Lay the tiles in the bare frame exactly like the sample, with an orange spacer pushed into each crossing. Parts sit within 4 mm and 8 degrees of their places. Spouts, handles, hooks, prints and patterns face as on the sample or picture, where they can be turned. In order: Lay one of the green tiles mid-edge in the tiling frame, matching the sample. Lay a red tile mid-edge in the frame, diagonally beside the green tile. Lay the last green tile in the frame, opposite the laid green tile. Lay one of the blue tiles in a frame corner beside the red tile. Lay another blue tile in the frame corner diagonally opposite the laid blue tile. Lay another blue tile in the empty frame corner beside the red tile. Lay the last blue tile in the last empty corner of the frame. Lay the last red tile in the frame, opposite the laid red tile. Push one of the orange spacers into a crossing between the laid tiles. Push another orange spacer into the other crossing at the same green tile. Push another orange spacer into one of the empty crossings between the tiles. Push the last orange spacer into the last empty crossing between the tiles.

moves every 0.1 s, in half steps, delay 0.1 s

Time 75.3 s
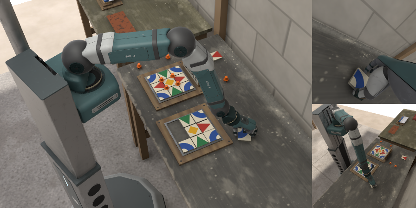C549 R571828493501600509599500486034t516514624i515580625m506545563e506696490

R429464513493488504500
R410476518491484505500
R402486520491484505500
R400492521491484506500
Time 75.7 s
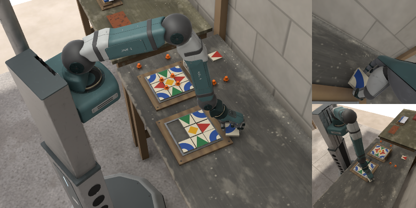C549 R552821496498600503600502496034t516514624i515580625m506545563e503682492

R398496523491482506500
R398498523491480505500
R400498521491480505500
R400498521491480506500
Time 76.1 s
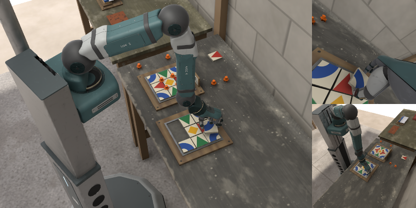C549 R530820501495600496599505510034t516514624i515580625m506545563e501678496

R398498521493480506500
R398496521493478504500
R400494521493478504500
R402494522493476504500
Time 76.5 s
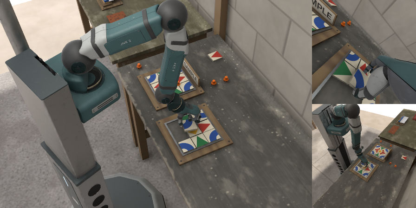C549 R508819504494599489596509526034t516514624i515580625m506545563e500677501

R410496520493476504500
R435508513495484503500
R465518507499492502500
R486516504499496502500t499511499
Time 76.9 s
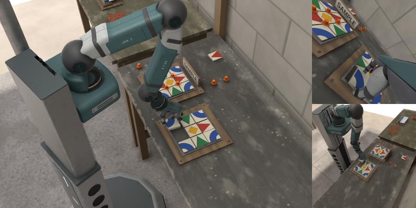C549 R493820507494598484592512537034t516514624i515580625m506545563e501682507

hold
hold
hold
R501512502
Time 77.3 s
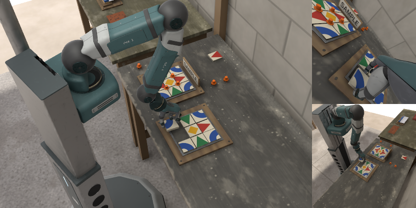C549 R493821507493598483592513538034t514514624i515580625m506545563e501682507

R501524502
R501524502
R499518502
R498510501
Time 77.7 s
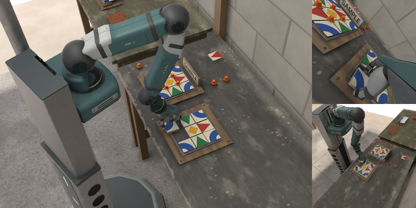C549 R493826508493598484592513538034t514514624i515580625m506545563e502686508

R500504500499500498500t501508499i501492499
Rt500503500i500497500
R500500500t500499500i500501500
Rt500497500i500504500
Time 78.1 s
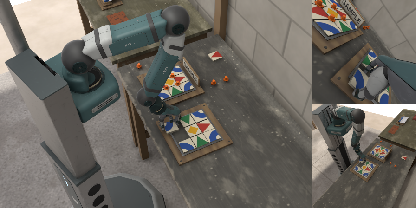C549 R493826508494598484592512538035t514512624i515580625m506545563e503688508

R500500500500500500500t500496500i500505500
R498496499502500491500
R495494497504500482500i500503500
R495494497505500474500m500499505
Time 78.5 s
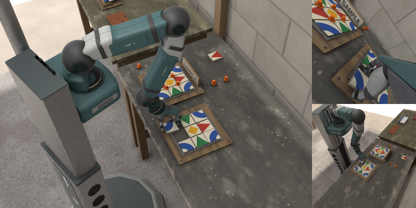C549 R493826508498599485592508538041t514509624i515585625m506545563e503689508

R495494497506500469500m500498507
R502496501504500476500m500498507
R509498504503500487500m500500506
R517500508m500501504
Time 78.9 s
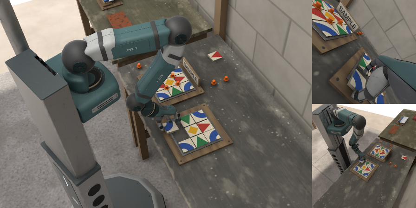C549 R494825508516598488592489538041t515508624i515585625m506543571e504699508

R521502509502500499500m500501503
R519502507
R514502507
R509500504t501501500
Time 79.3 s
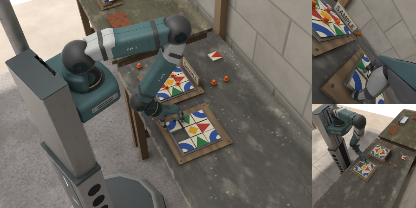C549 R497825509517598489592489538042t514508624i515585625m506544574e504698509

hold
hold
R500500500
hold
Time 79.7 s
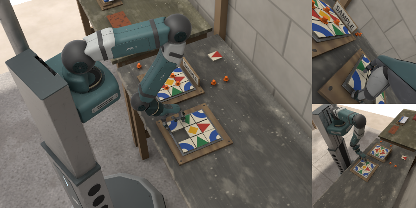C549 R498825510517598489592489538041t515508624i515585625m506544574e504697509

R500496500t500498500i500502500
R498478501
R500460506
R518464535504494501500
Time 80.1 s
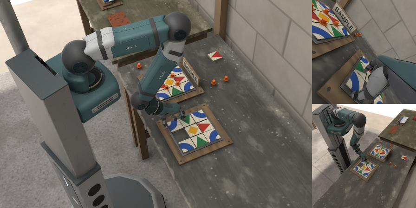C549 R498822510517598489592489538043t515507624i515587625m506544574e504695509

R536478567507490504500
R546492587508488506500
R550498592510490506500
R550500592510492506500
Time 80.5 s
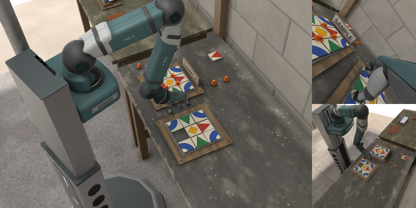C549 R507818527514599497589489544044t515507624i515587625m506544574e498683520

R550498594510492506500
R548496595510494506500
R548490595508496506500
R547478591508498506500
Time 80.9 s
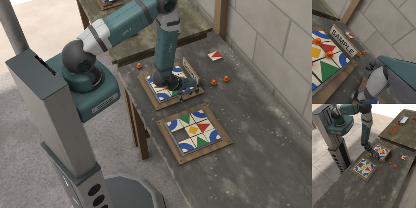C549 R517817545510599503587490547044t515507624i515587625m506544574e494680528

R547468589508498506500
R547476591508500506500
R550488592508500508500
R550490592506502509500
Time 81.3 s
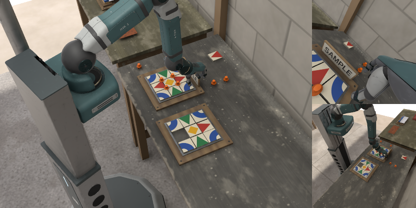C549 R529812567504600509588493548044t515507624i515587625m506544574e488676535

R547486591508502506500
R547498589508502506500
R546518587506502507500
R546534585506504507500
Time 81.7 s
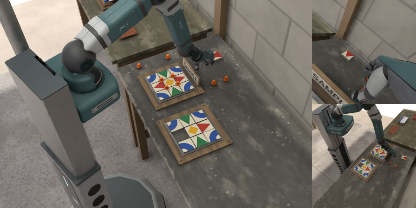C549 R539813587498599514589496546044t515507624i515587625m506544574e487682541

R546538585508504506500
R546526587508504506500
R549514590508506506500
R550506588508506506500
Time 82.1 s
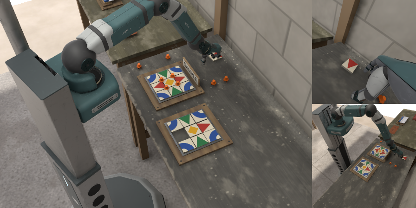C549 R549818606493598519591499542044t515507624i515587625m506544574e486698546

R545506583506506507500
R530516558
R512526530
R503520512502500499500
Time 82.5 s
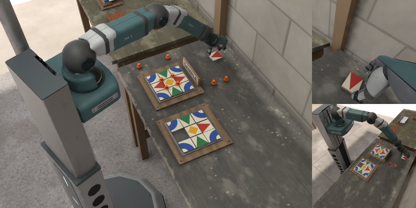C549 R555821619490597521592501540044t515507624i515587625m506544574e485712548

hold
hold
hold
hold
hold
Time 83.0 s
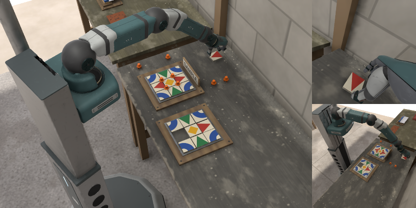C549 R555822620490597522592501540044t515507624i515587625m506544574e485716548

R502500499
hold
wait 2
R499518504
R496536509t500501500i501498500
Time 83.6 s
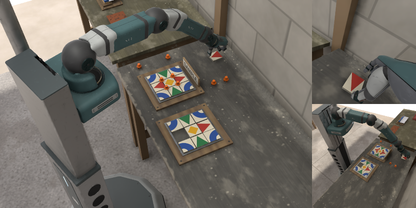C549 R556822620490597522592501540044t515507624i515587625m506544574e485716548

R496540509500498500500t500505500i501494500m500500499
R498530507i500495500m500500501
R499516502t500505500i500495500
R498506501t500499500i500495500m500500501
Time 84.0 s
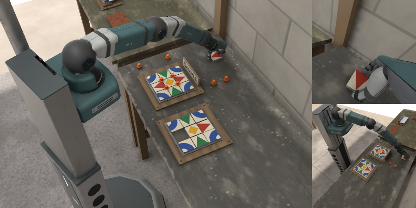C549 R555830621489597521591501541038t515510624i515582625m506544574e483728547

R500504500i500495500
Rt500501500i500498500
Rt500507500i500496500m500500498
R499504498500500500500t500511499i500492499m500500497
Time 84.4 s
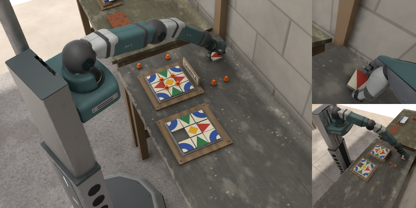C549 R555830622490597522591500541036t515510624i515579625m506544574e482728547

Ri501490499m500500497
Rt500511499i501489499m500500497
R500504500499498498500t500511499i501488499m500500497
R498502501493488496500i501489499m500500497
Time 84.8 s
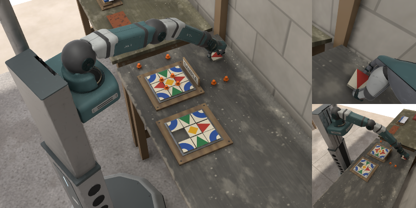C549 R555830622490597522591500541034t515512624i515578625m506544571e482728547

R496502501483476492500t500512499m500500497
R494502502477464485500
R492502502474456480500m500500497
R491502505473452478500
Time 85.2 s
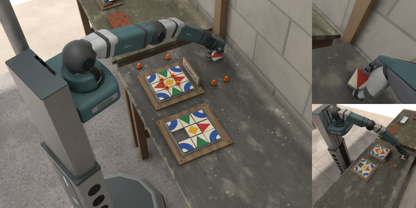C549 R554830621497600505578499562034t516512624i515578625m506544567e481730548

R491504505475450476500m500500497
R493504506476450473500
R495504505480452470500
R495504505482452465500t499511499m500501498
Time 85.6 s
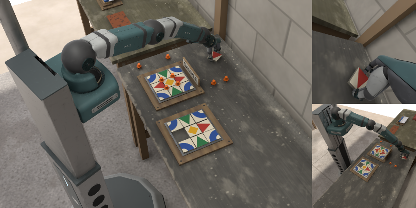C549 R554830622515598491555499584034t516512624i515578625m506544564e480730549

R495506503484456465500
R494506502488466472500
R496502501492476479500
R496480499495486489500
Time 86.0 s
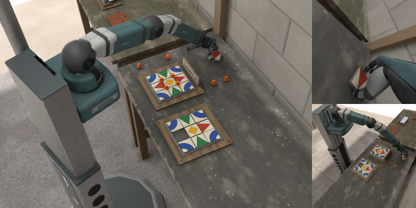C549 R554830622541591489527500596034t515512624i515578625m506545562e480725551

R494458491499496496500
R483458459501504502500
R467474422499508504500
R460484403500510506500
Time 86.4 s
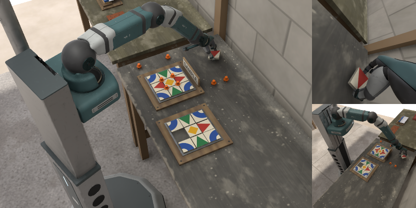C549 R551824616542590488527500596034t515512624i515578625m506545562e482713552

R459486399500512506500
R461474401498512507500
R465460406498512507500
R468444411500512506500
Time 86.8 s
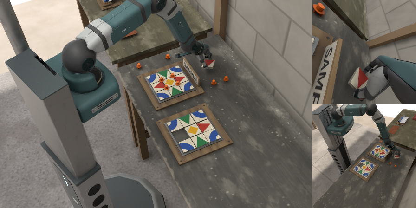C549 R541818593536592484536502593034t515512624i515578625m506545562e484689546

R468440418500512506500
R466460410498514507500
R463484400498514507500
R462496396500516506500
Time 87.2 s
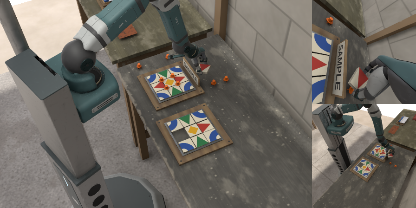C549 R532809573531593481544504590034t515512624i515578625m506545562e484674539

R462504398500518506500
R463526402500518506500
R467546409500518506500
R467548407500518506500
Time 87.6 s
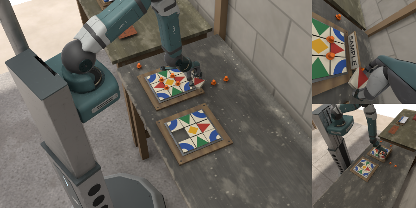C549 R524814553524594478556505583034t515512624i515578625m506545562e488674533

R464538404500520506500
R461522399500522506500
R460506397500524506500
R460500397500526506500
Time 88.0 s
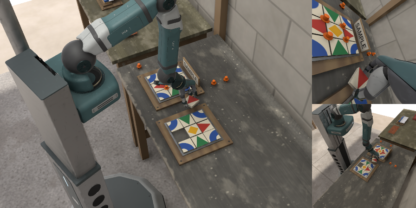C549 R516820534517595475567508574034t515512624i515578625m506545562e493678527

R462498396499528504500
R461496394501530504500
R460494395502534506500
R460496395502534506500
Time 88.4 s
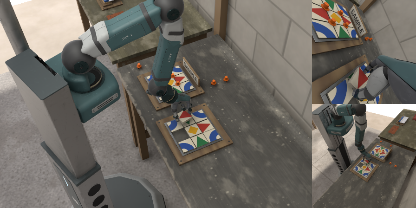C549 R505819510506596473583510555034t515512624i515578625m506545562e500678509

R463498402500534506500
R475510428501526504500
R486518456501514502500
R494514479498506501500
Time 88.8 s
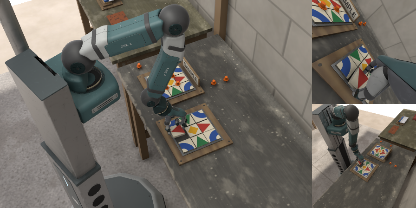C549 R499821495498596474591512539034t515512624i515578625m506545562e502681495

hold
hold
hold
R502512499
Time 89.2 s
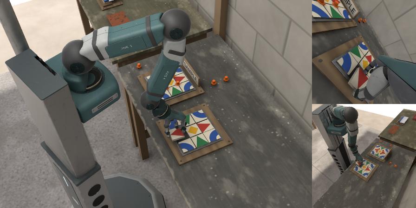C549 R499821494498596473592512538034t515512624i515578625m506545562e503682494

R502524499
R500524500
R500516500
R500510500
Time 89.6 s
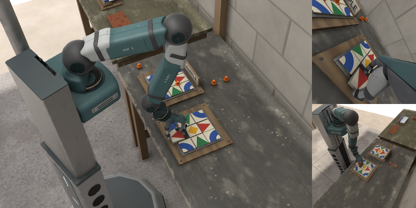C549 R499826494498596473592513538034t515512624i515578625m506545562e504687494

Rt501508500i501491499
Rt500503500i500497500
Rt500499500i500501500
Rt500497500i500504500
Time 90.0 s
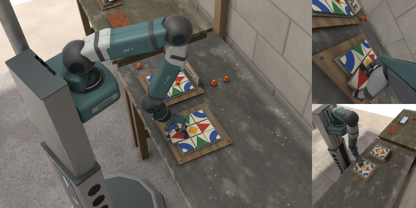C549 R499826494498596473592512538036t515511624i515578625m506545562e504688494

R500498500499500498500t500496500i500506500
R498496501501500489500t500496500i500507500m500499505
R494496500501500481500t500499500m500499506
R492496500501500473500t500501500i500502500m500500506
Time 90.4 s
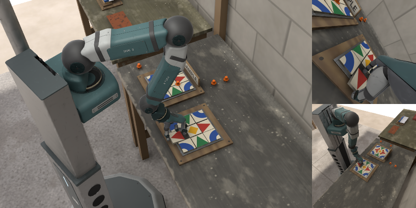C549 R499826494503596474592507538043t515507624i515585625m506544565e504689494

R494494500500500469500m500500506
R501496502502500475500m500500506
R509500504502500485500
R516502506
